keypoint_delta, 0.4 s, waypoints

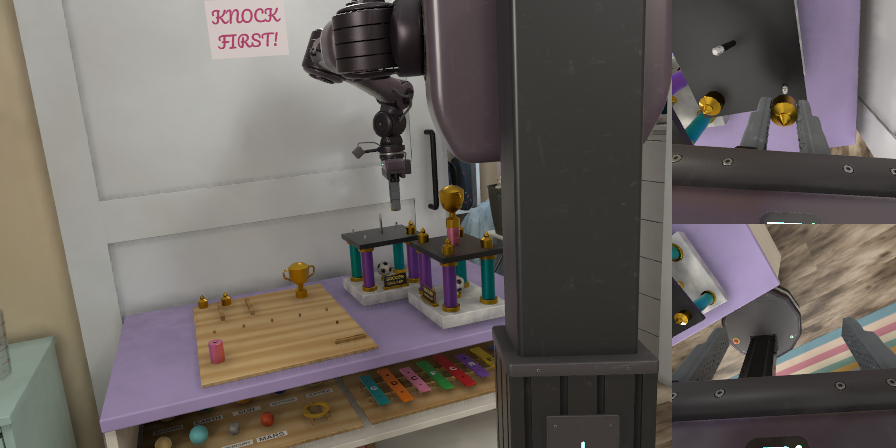R 496 124 1095, 0 100 0, 99 0 -12, 110. L 132 246 1352, 0 100 -1, -3 1 100, 24. Base. Camera 459, -2 21 98, 100 9 0

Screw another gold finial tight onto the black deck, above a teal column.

R499500499 L498521500501499491502500514 B500500500
